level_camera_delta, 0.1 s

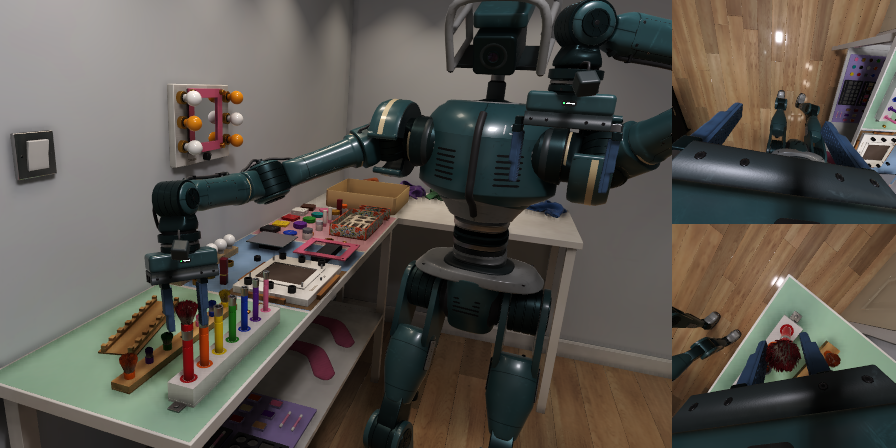R -233 406 774, 11 98 -18, -86 0 -51, 44. L 329 118 716, 0 100 0, -88 0 48, 110. Base. Camera 556, 1 27 96, 100 -5 0

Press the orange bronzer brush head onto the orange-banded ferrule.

R500481500 L500500500 B500500500
